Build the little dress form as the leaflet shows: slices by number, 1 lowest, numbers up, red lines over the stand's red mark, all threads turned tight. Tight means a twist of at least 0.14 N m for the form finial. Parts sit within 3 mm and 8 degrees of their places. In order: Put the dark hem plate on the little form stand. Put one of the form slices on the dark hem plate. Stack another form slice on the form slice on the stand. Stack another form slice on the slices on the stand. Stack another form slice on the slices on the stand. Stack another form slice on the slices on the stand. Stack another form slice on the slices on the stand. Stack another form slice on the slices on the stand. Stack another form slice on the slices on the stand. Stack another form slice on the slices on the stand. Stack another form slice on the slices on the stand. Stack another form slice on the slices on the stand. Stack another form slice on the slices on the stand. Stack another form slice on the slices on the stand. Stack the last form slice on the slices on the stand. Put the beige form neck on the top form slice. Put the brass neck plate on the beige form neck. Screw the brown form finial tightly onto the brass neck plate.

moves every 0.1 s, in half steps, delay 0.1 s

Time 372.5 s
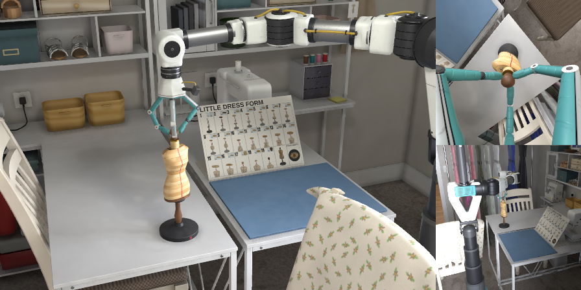C523 R461654618500600500418500443025t500480667i517507667m487513667e545575651

Rt500498499i501501499m498501499
hold
Rt500501500
Rt500501500
R505498497501500502500
hold
Ri501501500m498500500
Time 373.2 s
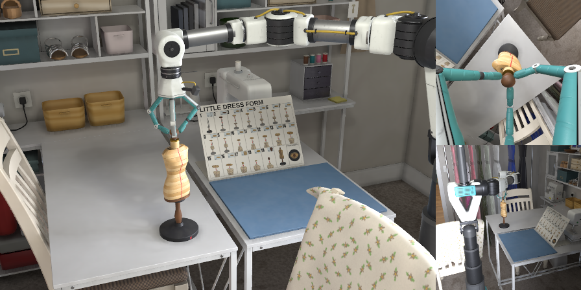C523 R461654618500600500417500444029t500479666i519508666m484514666e545575651

R504496499t500499501i501502501m497499501
Rt500497501i502503501m496499501
R504486499500496500500t500492501i506505501m492502501
R503470498500490500500t500487514i511507514m489505514
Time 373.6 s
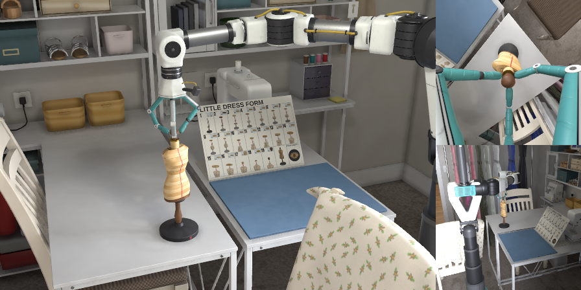C523 R461654618500600500417500444032t500478667i520510667m481513667e545575651

R505450497500482500500t500494513i507505514m490505516
R507434493500476500500t500495511i505504511
R516434477500468500500t500497504i502501504
R528444455500460500500t500497503
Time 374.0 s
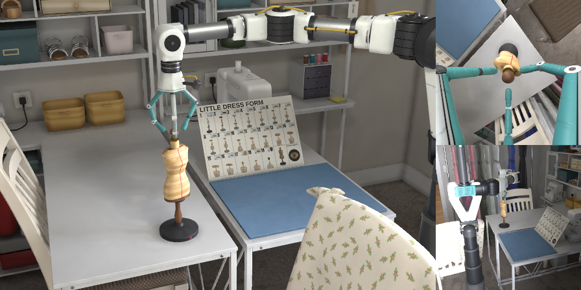C523 R461648618500600500422500437057t500467681i530517681m469518683e546572651

R543460427500452500500
R557472404502446499500
R559478397502444499500
R557484401500448500500
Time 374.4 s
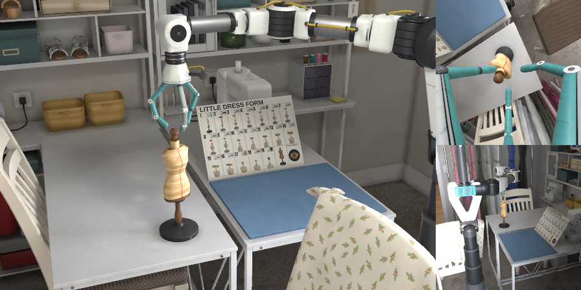C523 R467641609500600500439500420060t500464684i532518683m469518683e546569652

R547488422500460500500
R537490443500470500500e496492491
R523492466
hold
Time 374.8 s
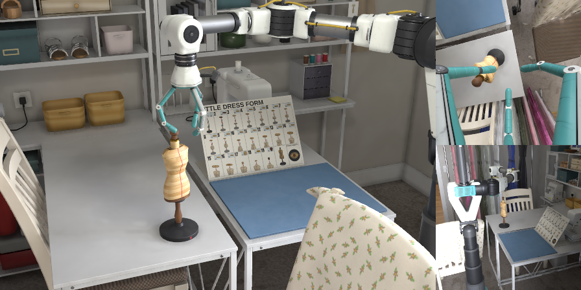C523 R474639595499600501461500408060t500464684i532518683m469518683e545568650

hold
hold
hold
hold
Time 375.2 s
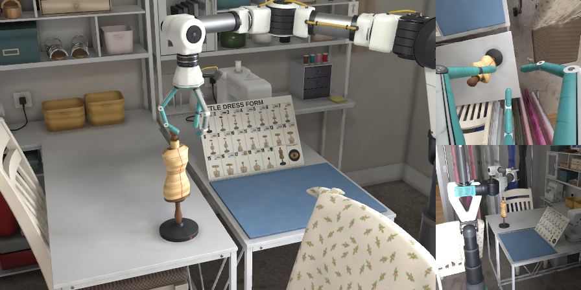C523 R475639593499600501464500407060t500464684i532518683m469518683e545567650

hold
hold
hold
hold
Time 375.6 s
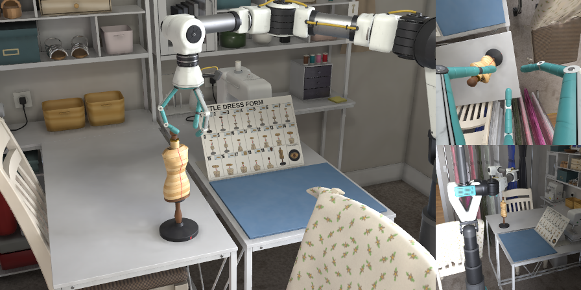C523 R475639593500600500464500407060t500464684i532518683m469518683e545567650

hold
hold
hold
hold
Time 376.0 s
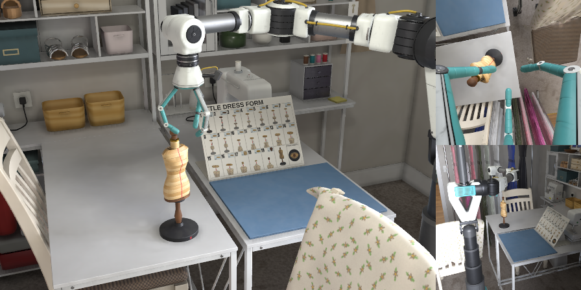C523 R475639593500600500464500407060t500464684i532518683m469518683e545567650

done
